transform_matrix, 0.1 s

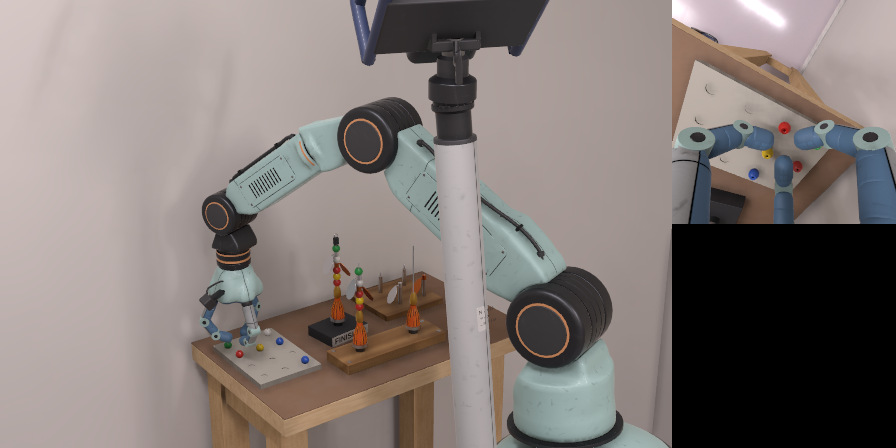R 544 209 42, 0 0 -100, 100 -2 0, 22, tips 0 -19 132, 17 9 132, -16 9 132. Base. Camera -991 1041 937, 77 -53 -36, -57 -82 -2
matrix: 0.025 1.000 -0.002 0.544 1.000 -0.025 -0.004 0.209 -0.004 -0.002 -1.000 0.042; gripper: 0.022; thumb: 0.000 -0.019 0.132; index: 0.017 0.009 0.132; middle: -0.016 0.009 0.132
base: 0.000 0.000 0.000

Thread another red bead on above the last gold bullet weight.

matrix: 0.007 1.000 0.001 0.545 1.000 -0.007 0.004 0.210 0.004 0.001 -1.000 0.034; gripper: 0.021; index: 0.016 0.009 0.132
